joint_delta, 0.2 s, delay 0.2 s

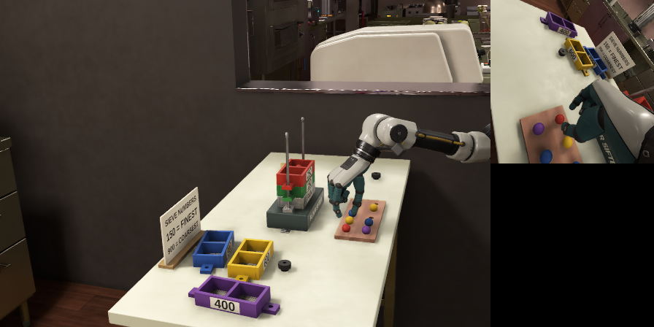R joints 6 15 102 22 -70 -12, 473 -278 826, 0 0 -100, 97 25 0, 15, tips 15 26 125, 15 68 126, 6 43 74, -10 40 66, -21 39 60. Torso joints 394. Base. Camera 880 961 1375, -12 -94 -31, -99 14 -5

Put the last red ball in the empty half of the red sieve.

R496491471496530486504t500497500i500503500m500500500r500500500l500500500 B500500500
